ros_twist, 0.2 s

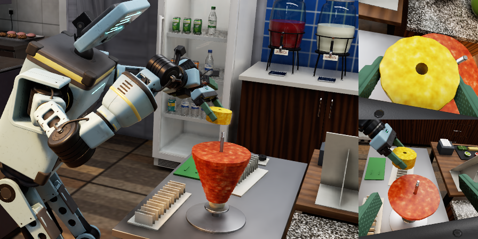R 539 -232 514, 40 81 -43, 90 -26 36, 110. L 607 16 363, 65 -35 -68, -38 -92 12, 89. Base. Camera 641 -1656 869, -10 95 -30, 99 12 5

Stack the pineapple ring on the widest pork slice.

right_twist: {linear: {x: 0.000, y: 0.000, z: 0.000}, angular: {x: 0.00, y: 0.00, z: 0.00}}
right_gripper: {position: 0.110}
left_twist: {linear: {x: 0.031, y: -0.086, z: 0.085}, angular: {x: 0.36, y: -0.36, z: -0.21}}
left_gripper: {position: 0.079}
cmd_vel: {linear: {x: 0.000, y: 0.000}, angular: {z: 0.00}}
